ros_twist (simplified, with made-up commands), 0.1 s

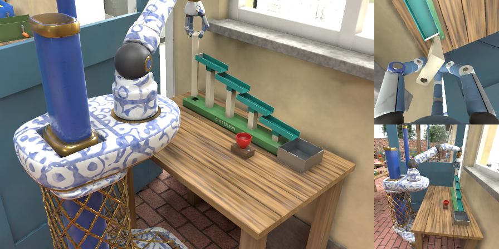R 585 324 343, 0 -1 -100, -58 81 -1, 17, tips 0 -29 146, 6 8 141, -6 8 142. Base. Camera -510 -922 800, 57 67 -48, 77 -64 1

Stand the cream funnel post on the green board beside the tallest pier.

twist: {linear: {x: 0.023, y: -0.009, z: -0.005}, angular: {x: 0.06, y: -0.01, z: -1.55}}
gripper: {position: 0.002}
thumb: {thumb_x: 0.000, thumb_y: 0.000, thumb_z: 0.000}
index: {index_x: 0.000, index_y: 0.000, index_z: 0.000}
middle: {middle_x: 0.000, middle_y: 0.000, middle_z: 0.000}
cmd_vel: {linear: {x: 0.000, y: 0.000}, angular: {z: 0.00}}
